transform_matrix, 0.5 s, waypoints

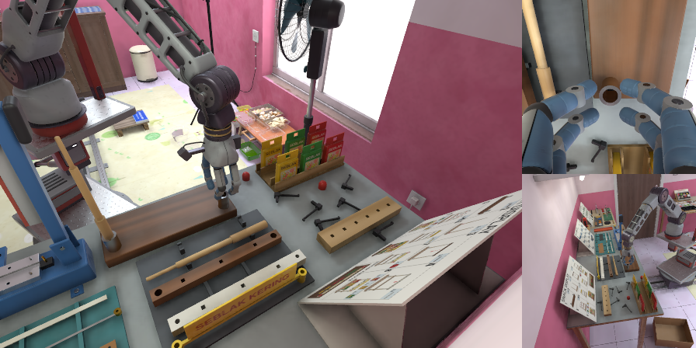R 915 43 94, 0 -5 -100, -89 45 -2, 24, tips 18 -20 146, 18 20 146, -18 20 146, -18 -20 146. Base. Camera 1274 -349 572, -41 65 -64, 85 53 1
matrix: -0.455 -0.890 -0.005 0.915 -0.889 0.455 -0.046 0.043 0.043 -0.016 -0.999 0.094; gripper: 0.024; thumb: 0.018 -0.020 0.146; index: 0.018 0.020 0.146; middle: -0.018 0.020 0.146; ring: -0.018 -0.020 0.146
base: 0.000 0.000 0.000

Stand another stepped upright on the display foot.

matrix: -0.471 -0.882 -0.007 0.914 -0.882 0.471 -0.001 0.045 0.004 0.005 -1.000 0.057; gripper: 0.025
